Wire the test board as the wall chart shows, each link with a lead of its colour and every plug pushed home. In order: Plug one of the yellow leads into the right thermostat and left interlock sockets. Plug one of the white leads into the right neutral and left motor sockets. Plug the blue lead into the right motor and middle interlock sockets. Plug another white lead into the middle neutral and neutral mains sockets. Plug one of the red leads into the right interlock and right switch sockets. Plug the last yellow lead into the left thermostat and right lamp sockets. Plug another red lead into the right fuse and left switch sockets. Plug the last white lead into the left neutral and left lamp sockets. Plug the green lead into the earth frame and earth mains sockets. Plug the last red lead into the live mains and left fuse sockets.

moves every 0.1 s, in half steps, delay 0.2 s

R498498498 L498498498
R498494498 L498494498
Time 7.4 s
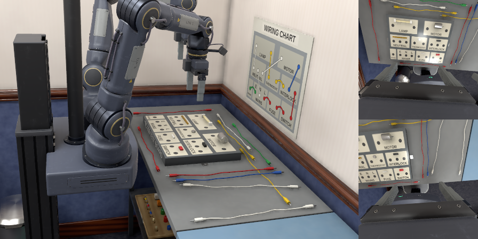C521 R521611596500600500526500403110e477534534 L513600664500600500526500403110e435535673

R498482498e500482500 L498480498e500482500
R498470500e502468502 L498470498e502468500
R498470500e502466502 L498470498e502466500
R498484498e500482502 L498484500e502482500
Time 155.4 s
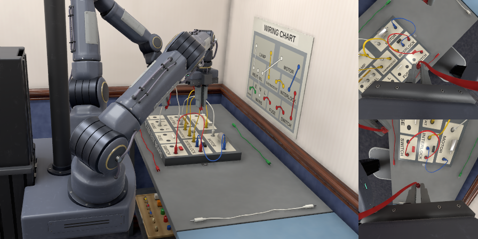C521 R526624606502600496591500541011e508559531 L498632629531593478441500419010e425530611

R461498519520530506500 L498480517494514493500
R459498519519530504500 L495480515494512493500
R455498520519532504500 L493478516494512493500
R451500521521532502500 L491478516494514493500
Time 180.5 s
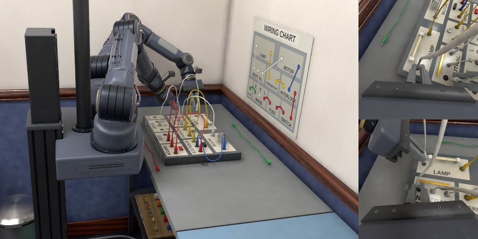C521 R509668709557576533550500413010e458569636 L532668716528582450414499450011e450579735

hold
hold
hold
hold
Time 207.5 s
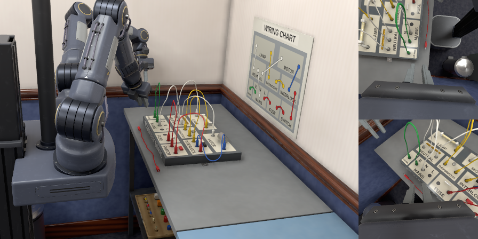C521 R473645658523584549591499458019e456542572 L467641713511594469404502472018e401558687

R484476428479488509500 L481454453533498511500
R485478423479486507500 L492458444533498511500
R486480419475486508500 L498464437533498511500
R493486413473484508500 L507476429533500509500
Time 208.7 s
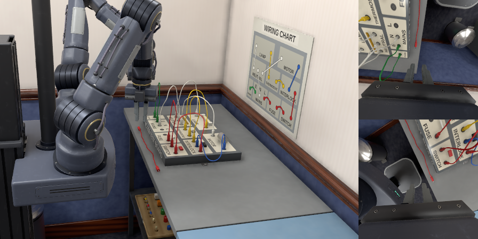C521 R477644604500600496600499493019e479538544 L467641674487589544404500472018e417542673

R536538431469484499500 L510574498532502507500
R531540438467484499500 L509578504530502506500e619596531
R530540448469484499500 L506580509524502505500e601598521
R526538459472486496500 L504580509515502505500e579588513
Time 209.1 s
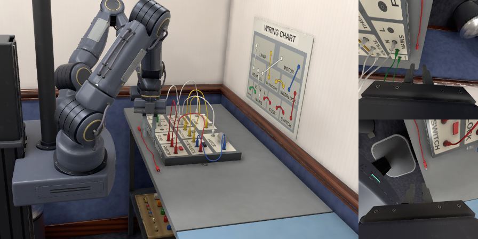C521 R485652589502596472600500506019e485542548 L470657673483575563404501473018e444561683

R520532469476488495500 L501570506509500502500e557576506
R512522481483492498500 L500556500504500501500
R506512490489496498500 L500540498
R501504496 L500520498
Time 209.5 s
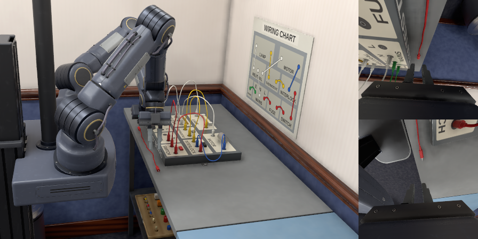C521 R490660582506590456599500515019e487548557 L471673675481569570403500474018e458578685

hold
hold
hold
L492504518
L484510538
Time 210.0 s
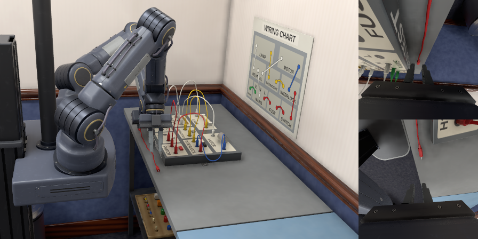C521 R490660582507589454599500515019e487549558 L471676675482569570403500474018e459580685

L484510547
L485512544e469500519
L490518529e481514516
L495522513
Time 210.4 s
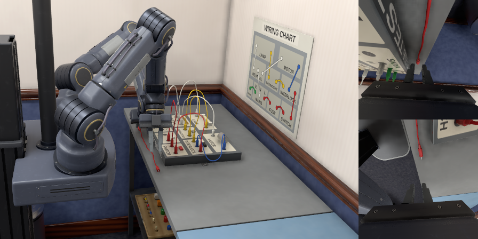C521 R490660582507589454599500515019e487549558 L468678684481569569403500474018e453579689

L498518502
L498514500
L500510498
L499508496
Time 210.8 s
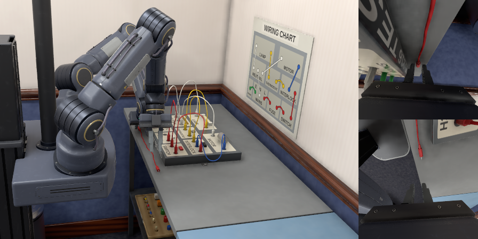C521 R490660582507589454599500515019e487549558 L467683687481570569403500474018e453583690

hold
L499504496498500500481
hold
hold
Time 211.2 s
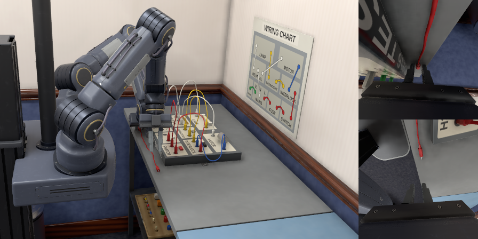C521 R490660582507589454599500515019e487549558 L467683687481569570403500474018e453584690

hold
hold
hold
R500498498 L497502497
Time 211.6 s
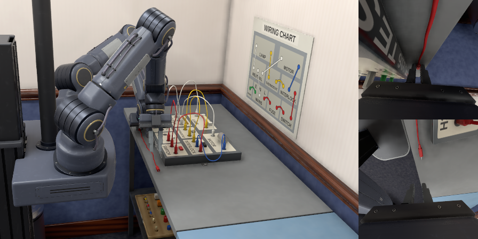C521 R490660582507589454599500515019e487549558 L467683687481569570403500474011e453584690

R498488500498498500500 L497488497496500499500
R495478503496498499500 L497474495491500498500
R491470506496498499500 L494472489482500494500
R489466506496498499500 L491478486474498491500
R491466506496496499500 L492484483467500491500e428454510
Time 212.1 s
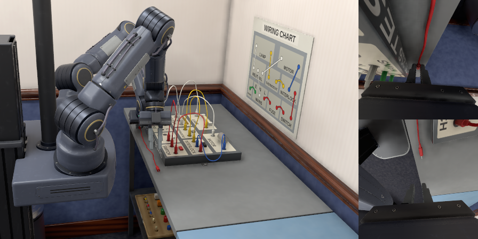C521 R490656583508588452599500516019e486548558 L467680686483574565403500474010e448577690

R491468506494496499500 L496486480465500491500e426458508
R492468508494498499500 L496488480465500489500
R494470510493498497500 L496490482465500489500
R494468510493498497500 L499492486463500492500
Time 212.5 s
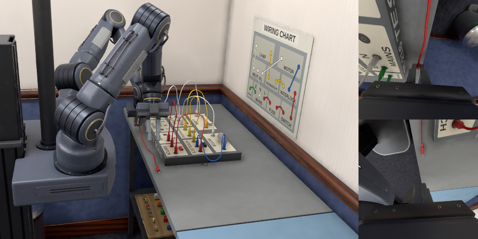C521 R488649585510585449598500518019e483546558 L466677682488589543404500474010e432567691

R492466510494496499500 L503490487463500492500
R490464508494496499500 L505490487465500489500
R488462509493496497500 L505490487465500489500e443496502
R483458506491496498500 L508488488465500489500e444508508
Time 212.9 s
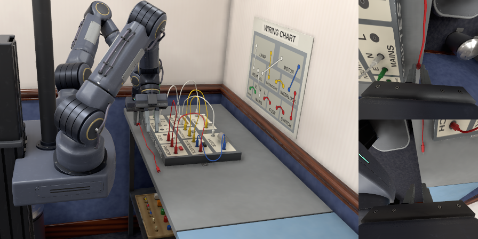C521 R486642588512583445598500521019e480544559 L466675679495598518404500474010e419561690

R479456505491494498500 L508488490465500489500
R484464520489494498500 L506490489467500491500
R496480540485494497500 L506490489470500492500
R514518554483496496500 L505494493478502495500
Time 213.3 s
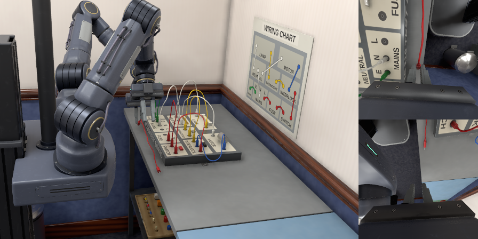C521 R483633591516579440597500525019e476543561 L468673677502600492404500473010e408563692

R527556556487500495500 L503498497489502496500
R526584543491500498500
R519598531495500497500e518580564 L502498498
R512604518498500498500 L502500498498500500500
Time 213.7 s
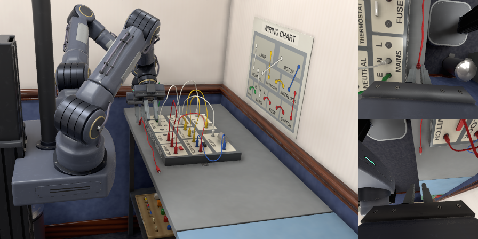C521 R487643603518571432596500526019e477557578 L469672677505598481403500474010e404567694

R506604511
R503592505500500498500 L500500498
R500582500 L500500498
R500564500 L502500498500500498500
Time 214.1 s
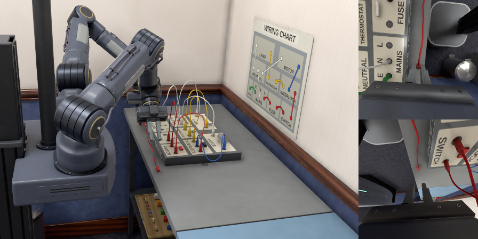C521 R489665606519569430597500526019e480572588 L470673677505598480403500474010e404568694

R500544498
R500520498
hold
hold
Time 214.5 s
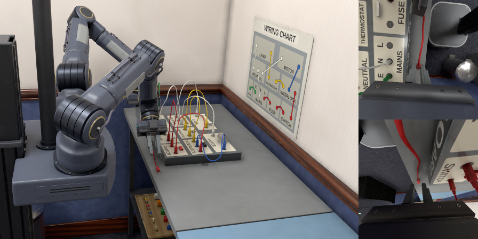C521 R489675606519569430597500526019e480579591 L470673677506598480403500474010e404568694

hold
R505504474
R510510451500502502500
R514512442
R513514446
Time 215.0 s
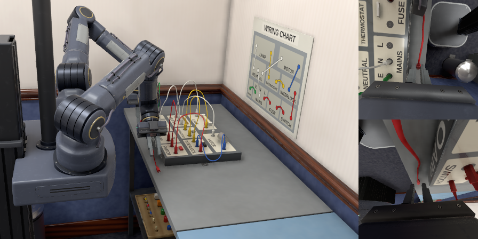C521 R490676603519570431597500526019e482578589 L470673677506598480403500474010e404568694

R508518463
R504522483
R501522494
R499516496
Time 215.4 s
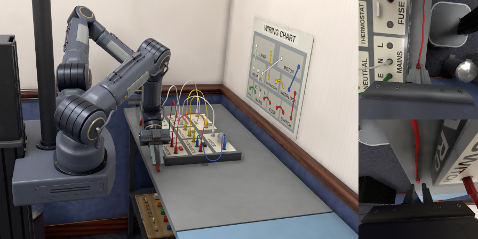C521 R493680594518570431597500525019e485578587 L470673677506598480403500474010e404568694

R498510498
R498506498
hold
R500504498
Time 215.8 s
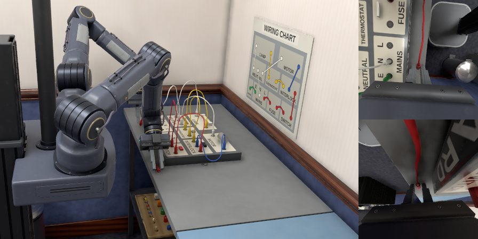C521 R493683593518569430597500525019e485579588 L470673677506598480403500474010e404568694

R500504498502500500481
hold
hold
hold
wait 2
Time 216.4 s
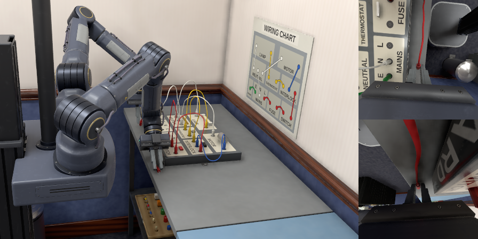C521 R493683593518569430597500525011e485579588 L470673677506598480403500474010e404568694

R500494498 L497496497
R500474498 L494492491500498500500
R497446497 L487482480500494500500
R494424493502502502500 L481470469500492500500
R492410490507506503500e504430452 L478460464498490498500
